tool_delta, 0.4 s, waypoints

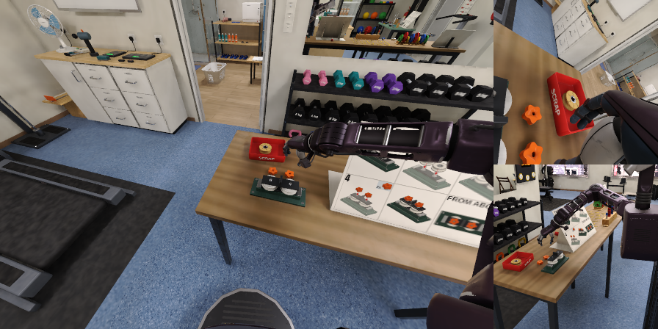R 165 411 418, 11 98 17, -56 -7 83, 47, tips 13 10 104, 20 69 105, 5 69 105, -8 34 55, -18 32 50. Base. Camera 526, 0 73 69, 100 0 0

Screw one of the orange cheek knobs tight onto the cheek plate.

R502499567514520549501t500500500i500500500m500500500r500500500l500500499 B500500500
